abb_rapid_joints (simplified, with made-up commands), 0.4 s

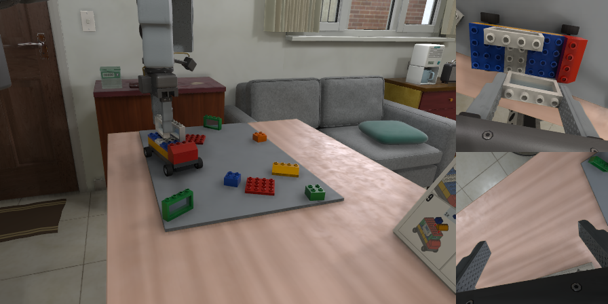R joints 147 2 -135 110 -33 42 -164, 456 -74 1162, 0 0 -100, 0 100 0, 110. L joints 110 60 -123 140 -72 -5 17, 345 361 950, 1 -1 -100, 50 -87 1, 63. Torso joints 763. Base. Camera 510 -375 1184, -1 92 -38, 100 2 2
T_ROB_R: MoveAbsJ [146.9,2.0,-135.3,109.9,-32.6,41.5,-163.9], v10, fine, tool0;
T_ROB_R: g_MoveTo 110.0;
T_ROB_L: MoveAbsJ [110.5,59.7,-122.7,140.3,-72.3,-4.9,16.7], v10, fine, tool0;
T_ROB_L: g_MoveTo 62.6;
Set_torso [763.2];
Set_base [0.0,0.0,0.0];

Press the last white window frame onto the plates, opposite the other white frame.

T_ROB_R: MoveAbsJ [146.9,1.9,-135.3,109.9,-32.6,41.5,-163.9], v10, fine, tool0;
T_ROB_L: MoveAbsJ [109.2,64.9,-123.9,140.2,-73.0,-7.2,17.0], v80, fine, tool0;
T_ROB_L: g_MoveTo 50.5;
Set_base [-0.1,0.0,0.0];
